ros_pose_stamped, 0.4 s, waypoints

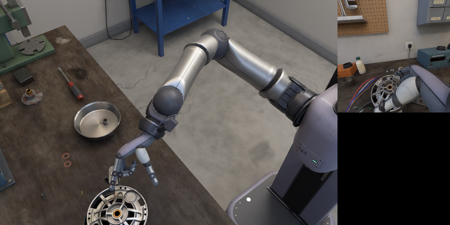R 625 -148 1079, 39 70 -60, 87 -48 0, 59, tips 12 -10 103, 12 88 104, 5 37 62, -8 34 55. Camera 736 167 1723, -35 -52 -77, -81 58 -2
pose: {position: {x: 0.6251, y: -0.1481, z: 1.0787}, orientation: {x: -0.771, y: -0.455, z: -0.383, w: 0.226}}
gripper: {position: 0.0592}
thumb: {thumb_x: 0.0122, thumb_y: -0.0096, thumb_z: 0.1035}
index: {index_x: 0.0124, index_y: 0.0877, index_z: 0.1042}
middle: {middle_x: 0.0051, middle_y: 0.0366, middle_z: 0.0623}
ring: {ring_x: -0.0084, ring_y: 0.0338, ring_z: 0.0553}

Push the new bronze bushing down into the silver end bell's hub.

pose: {position: {x: 0.5798, y: -0.1483, z: 1.0946}, orientation: {x: -0.772, y: -0.455, z: -0.382, w: 0.227}}
gripper: {position: 0.0607}
thumb: {thumb_x: 0.0123, thumb_y: -0.0109, thumb_z: 0.1038}
index: {index_x: 0.0123, index_y: 0.0886, index_z: 0.1040}
middle: {middle_x: 0.0051, middle_y: 0.0365, middle_z: 0.0623}
ring: {ring_x: -0.0087, ring_y: 0.0338, ring_z: 0.0555}
